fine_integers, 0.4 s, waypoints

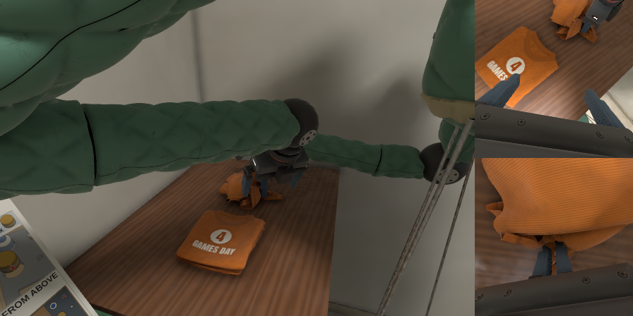R 629 -51 21, 0 0 -100, 75 -66 0, 8. L 436 128 184, 46 -19 -87, -39 -92 0, 110. Base. Camera 26 563 501, 71 -59 -38, -65 -76 -4
62943,-5058,2076,-28619,-12893,-49,840,43621,12791,18412,28800,-5851,7738,11000,0,0,0

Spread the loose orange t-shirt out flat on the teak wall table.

62881,-5068,4924,-28572,-13000,-24,828,43639,12787,18402,28797,-5849,7737,11000,3,-6,-2
